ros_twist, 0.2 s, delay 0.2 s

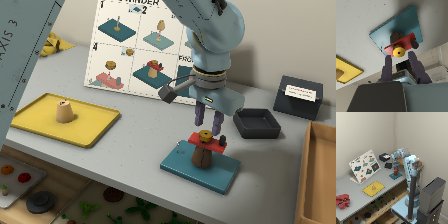R 508 -181 935, 1 0 -100, -36 -93 0, 33. Base. Camera -37 -313 1287, 80 30 -52, 40 -92 7

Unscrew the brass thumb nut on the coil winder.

twist: {linear: {x: 0.014, y: -0.029, z: 0.002}, angular: {x: -0.01, y: -0.01, z: -2.24}}
gripper: {position: 0.033}
cmd_vel: {linear: {x: 0.000, y: 0.000}, angular: {z: 0.00}}
